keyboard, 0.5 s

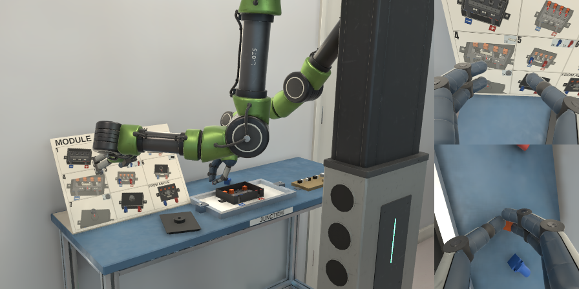R -10 537 1616, -48 87 11, -48 -36 80, 0, tips 0 -10 145, 12 2 144, -12 12 148. L -313 375 1251, -47 58 67, 82 0 57, 50, tips 0 34 146, 12 -33 146, -12 -33 147. Base. Camera 1434, 0 24 97, 100 0 0

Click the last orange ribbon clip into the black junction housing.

R> d1 r5
